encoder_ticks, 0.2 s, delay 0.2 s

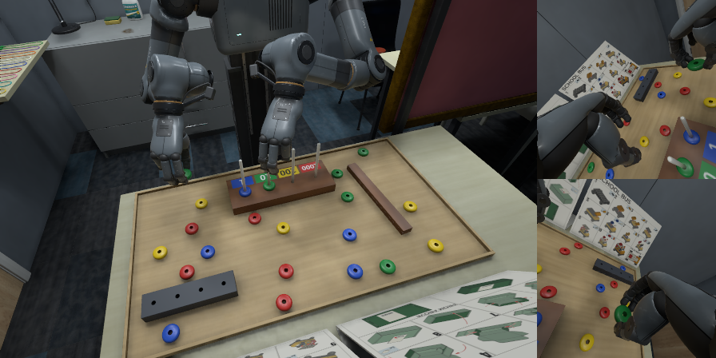R joints -6 29 -9 135 4 -94 41, 463 -300 169, 0 -1 -100, 94 -35 0, 29, tips 17 22 124, 25 68 125, 6 67 125, -13 42 57. L joints 40 16 -49 110 23 -87 38, 519 -88 202, 0 0 -100, -84 54 0, 48, tips 17 -15 124, 26 -79 125, 6 -79 125, -13 -41 63. Torso joints 703. Base. Camera 979 -208 631, -68 15 -72, 26 96 -4
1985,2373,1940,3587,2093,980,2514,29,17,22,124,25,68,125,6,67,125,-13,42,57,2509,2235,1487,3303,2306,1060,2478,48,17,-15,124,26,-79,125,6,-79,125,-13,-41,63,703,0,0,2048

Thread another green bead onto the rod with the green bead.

2054,2360,1821,3629,2091,931,2496,14,18,35,121,25,62,124,6,60,123,-13,41,58,2491,2317,1578,3227,2358,1137,2402,47,17,-15,124,27,-79,125,6,-79,125,-13,-40,66,703,0,0,2048
